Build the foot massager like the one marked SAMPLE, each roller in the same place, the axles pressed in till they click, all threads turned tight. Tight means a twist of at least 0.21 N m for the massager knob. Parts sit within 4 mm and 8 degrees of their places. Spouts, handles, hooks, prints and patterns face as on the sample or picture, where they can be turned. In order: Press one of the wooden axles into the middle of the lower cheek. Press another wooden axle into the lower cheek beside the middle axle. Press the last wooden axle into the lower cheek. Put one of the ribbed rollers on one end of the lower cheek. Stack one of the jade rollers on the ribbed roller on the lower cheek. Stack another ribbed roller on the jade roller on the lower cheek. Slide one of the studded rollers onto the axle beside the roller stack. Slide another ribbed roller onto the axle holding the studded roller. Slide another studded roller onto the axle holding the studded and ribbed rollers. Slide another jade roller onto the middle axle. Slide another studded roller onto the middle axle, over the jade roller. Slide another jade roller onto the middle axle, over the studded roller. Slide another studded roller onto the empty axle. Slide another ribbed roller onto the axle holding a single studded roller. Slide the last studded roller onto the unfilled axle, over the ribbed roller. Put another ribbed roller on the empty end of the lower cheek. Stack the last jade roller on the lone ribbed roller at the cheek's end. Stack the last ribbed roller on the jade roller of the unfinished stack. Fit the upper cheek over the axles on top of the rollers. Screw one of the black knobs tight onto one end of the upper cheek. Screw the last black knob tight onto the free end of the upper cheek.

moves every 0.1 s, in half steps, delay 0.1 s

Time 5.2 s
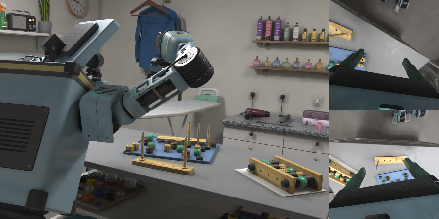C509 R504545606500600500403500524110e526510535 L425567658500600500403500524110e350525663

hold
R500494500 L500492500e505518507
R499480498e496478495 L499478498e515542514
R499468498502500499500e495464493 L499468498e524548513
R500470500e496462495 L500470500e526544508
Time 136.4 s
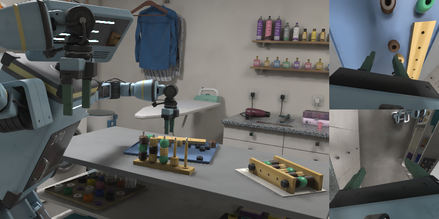C509 R451539479500600500513500599110e381503451 L510604722500600500542501591050e434550724

L499520522
L498516507
L500512500
L502508499
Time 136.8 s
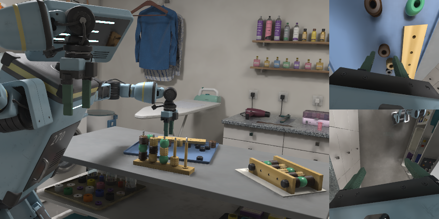C509 R451539479500600500513500599110e381503451 L510608729500600500542500591050e433551724

hold
L500502500
hold
hold
L497510499
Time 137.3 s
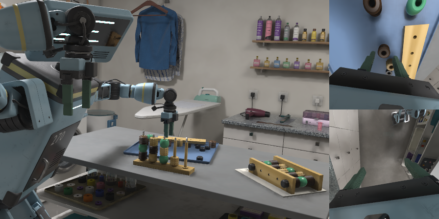C509 R451539479500600500513500599110e381503451 L510610729500600500542500591050e434551724

L497522499
L497532499
L499534498
L500530500
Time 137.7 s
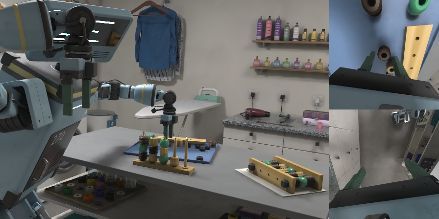C509 R451539479500600500513500599110e381503451 L509614729500600500542500591050e433551724

L500520500
L500510500
hold
hold
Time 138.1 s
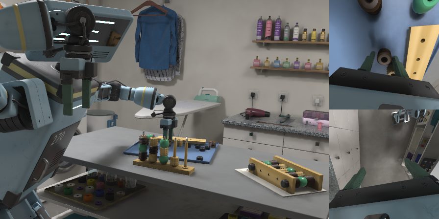C509 R451539479500600500513500599110e381503451 L509618729500600500542500591050e434552724

L500500500500498500475
hold
hold
hold
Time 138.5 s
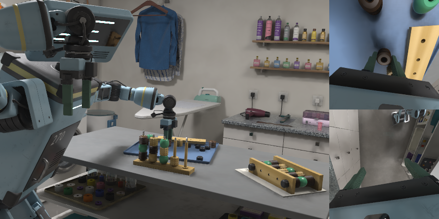C509 R451539479500600500513500599110e381503451 L509618729500600500542500591039e434552724

L500498500
L500484500
L500468494
L503454472
L504446446
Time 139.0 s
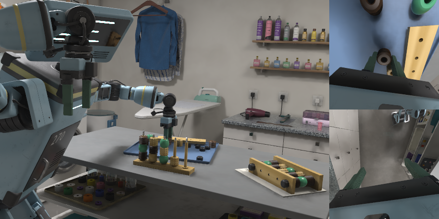C509 R451539479500600500513500599110e382503451 L509615728500600500541500591039e433552724

L507446421
L506454407
L508460400
L508462400
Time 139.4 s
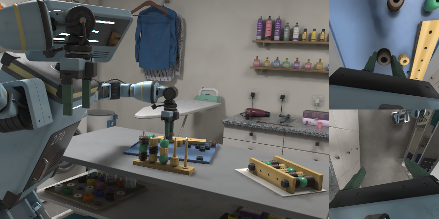C509 R451539479500600500513500599110e382503451 L511604713500600500541500591039e435551723

L508464400
L508462400
L508462400e545492482
L508462400
